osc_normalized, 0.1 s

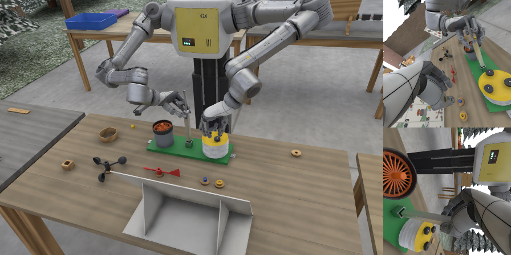R 493 56 198, -3 77 -64, -100 -1 2, 15, tips 16 32 134, 26 64 136, 7 64 136, -11 47 60. L 625 220 222, 0 0 -100, -26 97 0, 21, tips 15 -32 134, 26 -69 136, 7 -69 136, -11 -44 71. Base. Camera 1404 446 847, -75 -30 -59, -33 94 -7

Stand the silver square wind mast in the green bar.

[0.002, 0.002, -0.011, 0.005, 0.005, 0.000, 0.99, 0.000, 0.000, 0.000, 0.000, 0.000, 0.000, 0.000, 0.000, 0.000, 0.000, 0.000, 0.000, 0.000, 0.000, 0.000, 0.000, 0.000, 0.000, 0.60, 0.000, 0.000, 0.000, 0.000, 0.000, 0.000, 0.000, 0.000, 0.000, 0.000, 0.000, 0.000, 0.000, 0.000, 0.000]
